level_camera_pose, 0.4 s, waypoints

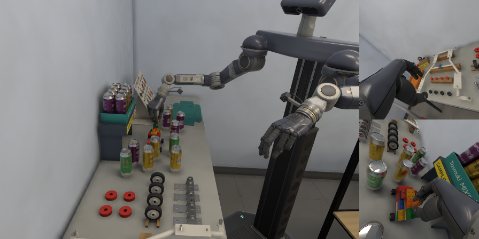R -88 595 1265, 1 100 0, -54 0 -84, 8, tips 15 33 124, 24 57 125, 6 56 125, -10 43 56, -22 42 51. L 286 376 620, -31 93 -21, 78 37 51, 41, tips 15 -19 124, 24 -75 126, 7 -75 126, -10 -40 66, -21 -39 60. Base. Camera 1568, 3 42 91, 100 -6 0
R478649566501600500446500416008t500500500i500500500m500500500r500500500l500500500 L571594405469593479578537551041t500500500i500500500m500500500r500500500l500500500 B500500500

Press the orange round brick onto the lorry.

R478649566501600500446501416000t501509497i499495499m500496498l501499501 L571594405469593479578537551042t500501500
